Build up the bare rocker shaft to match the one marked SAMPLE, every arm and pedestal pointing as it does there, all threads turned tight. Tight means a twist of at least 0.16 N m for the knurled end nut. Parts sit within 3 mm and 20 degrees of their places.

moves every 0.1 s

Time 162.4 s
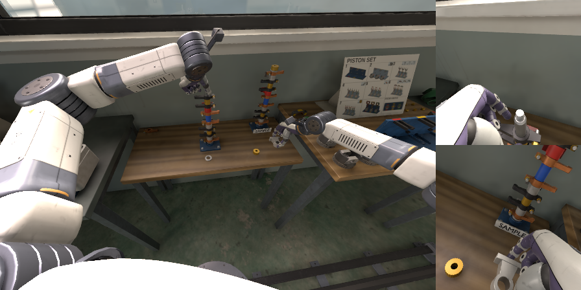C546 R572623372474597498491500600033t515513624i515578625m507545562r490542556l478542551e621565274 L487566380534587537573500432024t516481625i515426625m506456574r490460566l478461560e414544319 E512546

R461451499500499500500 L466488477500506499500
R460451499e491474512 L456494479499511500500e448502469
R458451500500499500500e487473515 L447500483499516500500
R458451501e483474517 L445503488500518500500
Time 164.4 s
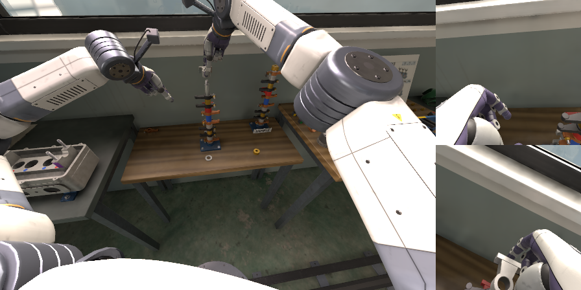C546 R491549388475597496486501599033t515513624i515578625m507545562r490542556l478542551e549528298 L457565370544587524547500412024t516480625i515426625m506456574r490460566l478461560e381549293 E512546

hold
hold
hold
hold
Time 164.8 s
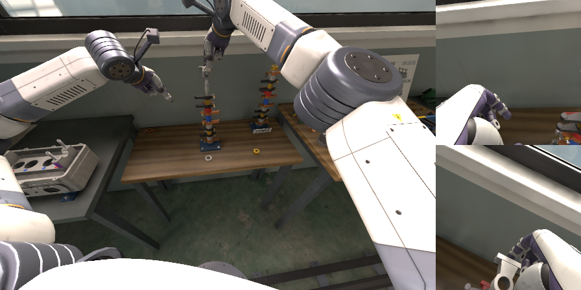C546 R491549388474597496486500599033t515513624i515578625m507545562r490542556l478542551e549528298 L457565370544587524547500412024t516480625i515426625m506456574r490460566l478461560e380549293 E512546

R500506500
R500512499
R500518499
R500520500e513507502
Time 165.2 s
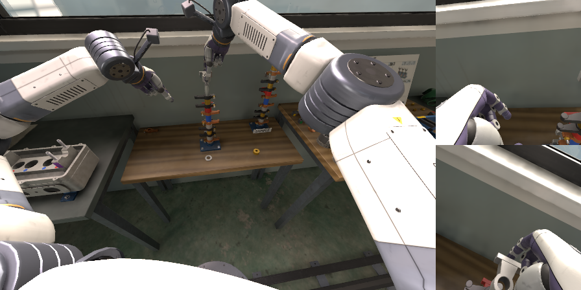C546 R491555388474597496486500599033t515513624i515578625m507545562r490542556l478542551e552530299 L457565370544587524547500412024t516480625i515426625m506456574r490460566l478461560e380549293 E512546

R500520500e511506503
R500519500500500501500e511508503
R501514500499500507500e517512503
R503509501498500514500e524514503
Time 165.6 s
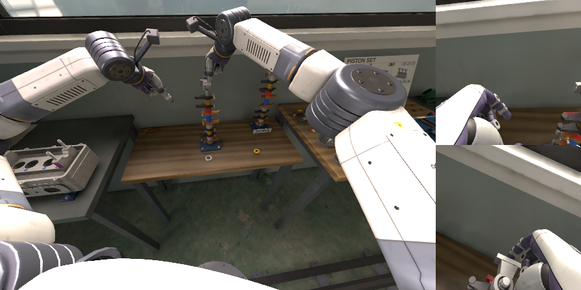C546 R491562388468595496486500599033t515513624i515578625m507545562r490542556l478542551e558534301 L457565370544587524547500412024t516480625i515426625m506456574r490460566l478461560e381549293 E512546

R504506501498500518500
R504506501498500517500e526516501
R502511500498500511500e517509500
R501515500t501516498i501486498r500501500e510507500
